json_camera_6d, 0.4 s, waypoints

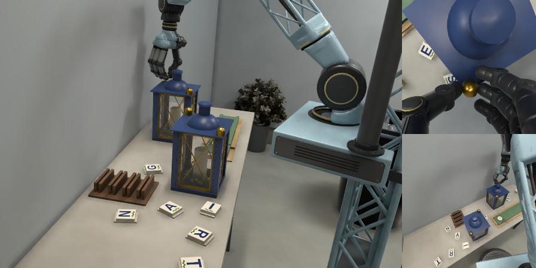R -145 -253 1649, -10 94 33, -75 15 -65, 21, tips 0 -21 176, 30 18 177, 0 23 179, -30 20 178. Camera 651, 7 -92 -38
{"arm": {"position": [-0.145, -0.253, 1.649], "rotation": [0.657, 0.318, -0.683, -0.746, 0.149, -0.649], "gripper": 0.021, "thumb": [0.000, -0.021, 0.176], "index": [0.030, 0.018, 0.177], "middle": [0.000, 0.023, 0.179], "ring": [-0.030, 0.020, 0.178]}}

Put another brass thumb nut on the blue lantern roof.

{"arm": {"position": [-0.145, -0.250, 1.650], "rotation": [0.660, 0.328, -0.676, -0.741, 0.141, -0.656], "gripper": 0.007, "thumb": [0.000, -0.018, 0.175], "index": [0.030, 0.018, 0.177], "middle": [0.000, 0.018, 0.177], "ring": [-0.030, 0.020, 0.177]}}
